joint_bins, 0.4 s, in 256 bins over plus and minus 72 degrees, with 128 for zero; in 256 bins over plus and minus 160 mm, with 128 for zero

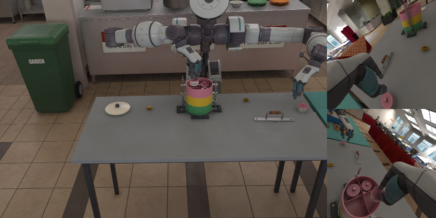R joints 144 55 -87 118 91 -64 26, 685 -111 239, 4 3 -100, 76 65 5, 2, tips 22 41 153, 25 70 155, 8 56 79. L joints 117 85 -74 105 109 -61 -28, 675 463 106, 4 -4 -100, -71 70 -6, 11, tips 22 -36 154, 23 -80 155, 9 -54 93. Torso joints 281. Camera 2251 -184 1001, -85 -6 -53, -4 100 -4

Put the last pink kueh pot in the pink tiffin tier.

128 128 128 128 128 128 128 0 128 128 128 128 128 128 128 128 128 123 131 127 122 132 131 116 24 128 128 128 128 128 128 128 128 128 128
